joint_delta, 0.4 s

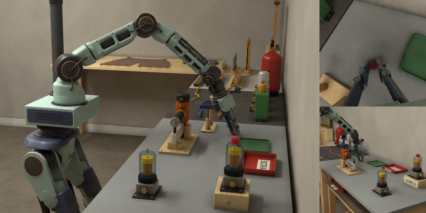R joints -32 57 -19 77 52 30 121, 686 292 28, 34 30 -89, 66 -75 0, 24. Torso joints 401. Camera 877 -1858 636, -23 94 -23, 97 24 1

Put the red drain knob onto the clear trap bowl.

R494481488510494509514495
